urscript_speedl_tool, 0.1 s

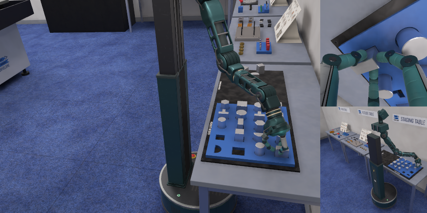R 414 831 963, 12 99 -4, -25 7 97, 23, tips 0 -23 152, 13 7 150, -20 11 151. Base. Camera 1708, -5 51 86, 100 10 0

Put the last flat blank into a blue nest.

speedl(in_tool([-0.029, 0.032, -0.119, -0.15, 0.28, 0.13]), a=5)
rq_move(209)
set_thumb([0.000, -0.016, -0.003])
set_index([0.000, 0.000, 0.000])
set_middle([-0.016, 0.019, 0.001])
set_base([0.000, 0.000, 0.00])
